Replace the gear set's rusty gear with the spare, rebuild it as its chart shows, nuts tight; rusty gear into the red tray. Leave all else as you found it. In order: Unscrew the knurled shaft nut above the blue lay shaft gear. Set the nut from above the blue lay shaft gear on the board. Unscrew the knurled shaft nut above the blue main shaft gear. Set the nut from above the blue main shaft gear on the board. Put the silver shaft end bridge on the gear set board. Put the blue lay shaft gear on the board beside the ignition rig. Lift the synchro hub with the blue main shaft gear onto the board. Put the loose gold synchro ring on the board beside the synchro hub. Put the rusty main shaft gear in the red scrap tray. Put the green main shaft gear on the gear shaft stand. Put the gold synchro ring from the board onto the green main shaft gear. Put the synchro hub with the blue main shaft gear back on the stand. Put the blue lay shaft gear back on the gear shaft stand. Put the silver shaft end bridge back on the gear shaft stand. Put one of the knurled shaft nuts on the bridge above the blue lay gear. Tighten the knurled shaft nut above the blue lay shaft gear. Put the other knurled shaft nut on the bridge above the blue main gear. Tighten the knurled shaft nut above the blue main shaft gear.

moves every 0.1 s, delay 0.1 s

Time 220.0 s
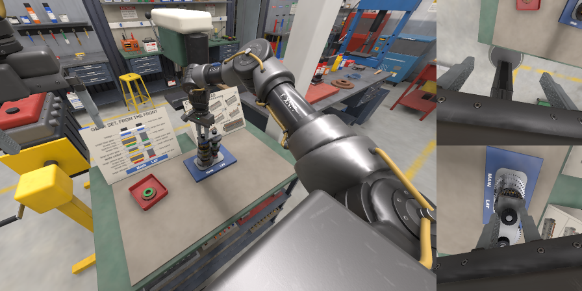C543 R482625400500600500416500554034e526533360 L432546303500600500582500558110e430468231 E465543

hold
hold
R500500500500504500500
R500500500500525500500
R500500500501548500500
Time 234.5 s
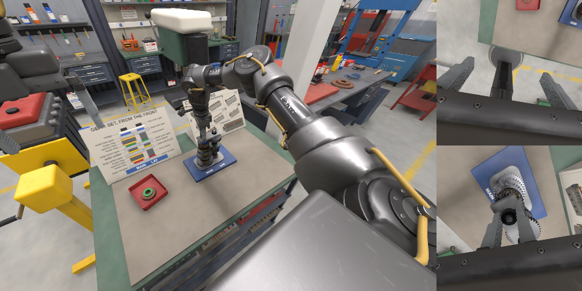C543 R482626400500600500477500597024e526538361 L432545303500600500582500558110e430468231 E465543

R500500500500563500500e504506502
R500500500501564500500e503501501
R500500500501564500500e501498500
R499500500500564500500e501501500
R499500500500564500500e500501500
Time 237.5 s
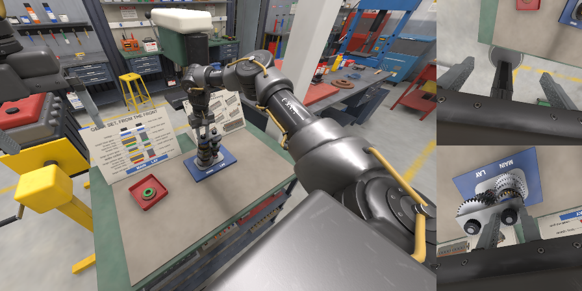C543 R482626400500600500418500443034e527539361 L432546303500600500582500558110e430468231 E465543

R500500499500441500500e499496499
R500500500500441500500
R500500500500440500500e499501500
R500499500500441500500e500503501
R500500500500442500500
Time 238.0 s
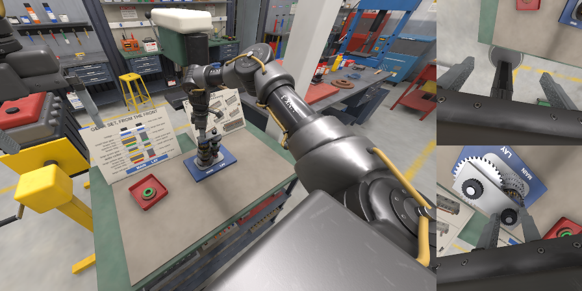C543 R482626400500600500508500400034e527536360 L432545303500600500582500558110e430468231 E465543

R500500500500441500500e499501500
R500500499500440500500
R500500500500441500500e501501500
R500499500501441500500
R500500500501440500500e500499500
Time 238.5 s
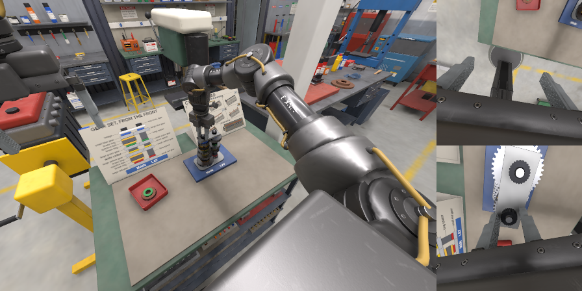C543 R482626400500600500590500456034e527536360 L432545303500600500582500558110e430468231 E465543

R500500500500440500500e500501500
R500500500500444500500
R500500500500464500500e500500500
hold
R500500500500498500500
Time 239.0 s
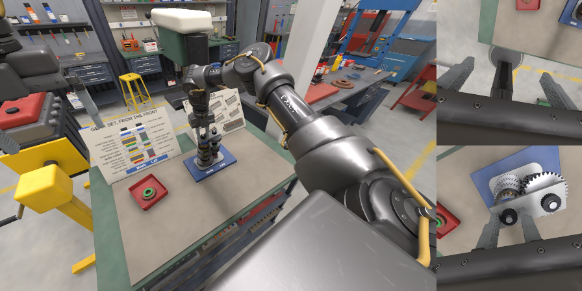C543 R482626400500600500589500546034e527536360 L432545303500600500582500558110e430468231 E465543

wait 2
R500499499500500500466
hold
R500500500
hold
R500500500
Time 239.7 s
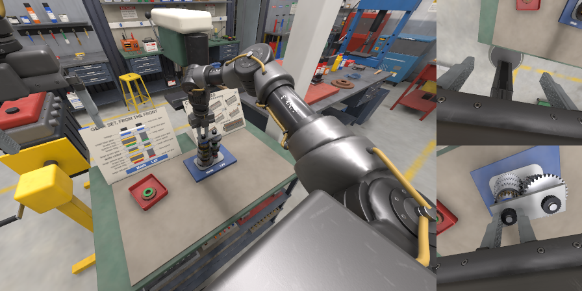C543 R482626400500600500588500548024e527536360 L432545303500600500582500558110e430468231 E465543

hold
R500500500500514500500
R500500500500537500500
R500500500500555500500
R500500500500562500500
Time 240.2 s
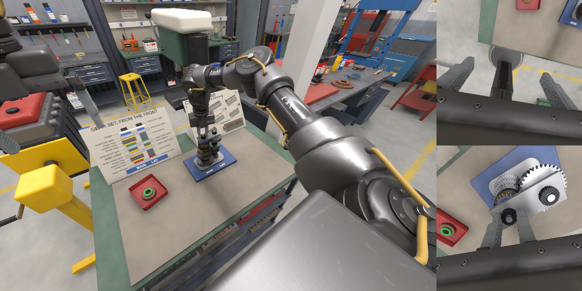C543 R482626400500600500599500517024e527537361 L432545303500600500582500558110e430468231 E465543

R500500500500563500500e500506501
R500500500500563500500e500500500
R500500500500563500500
R500500500500564500500e500500500
R500500500500563500500e501499500
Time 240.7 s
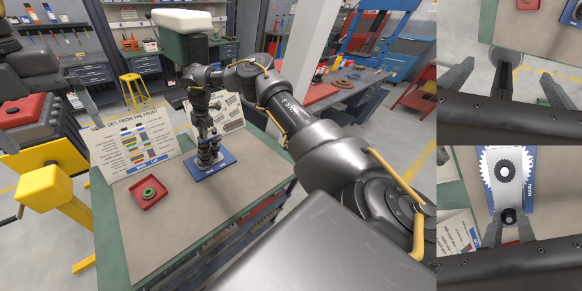C543 R482626400500600500558500419024e528541362 L432545303500600500582500558110e430468231 E465543

R500500500500563500500e501499500
R500500500500564500500e501500500
R500500500500564500500e500500500
R500500500500564500500e500500500
R500500500500565500500e501500500
